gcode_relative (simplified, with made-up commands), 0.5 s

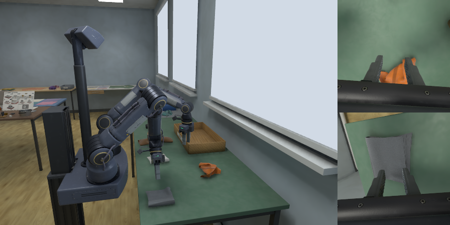R 334 -138 83, -1 -50 -86, 1 86 -50, 32. L 551 72 182, -1 0 -100, 72 69 -1, 41. Base. Camera 198 -1098 688, 19 95 -25, 98 -20 0

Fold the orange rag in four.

T1 G91 G1 X15.1 Y-18.6 Z29.0 A16.4 B0.8 C6.8 S35.3
T2 G91 G1 X0.0 Y-0.4 Z0.0
